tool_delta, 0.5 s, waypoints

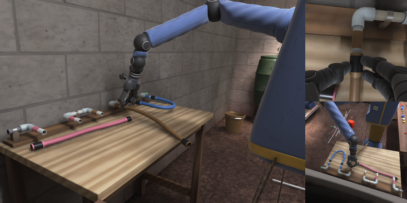R -138 324 1238, -26 93 25, 54 -7 84, 17, tips 0 -20 175, 15 17 177, -15 21 178. Base. Camera 395, 1 24 97, 100 -4 0

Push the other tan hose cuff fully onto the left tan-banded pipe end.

R500500499500500500535t500482501i500519500m500516499 B500500500
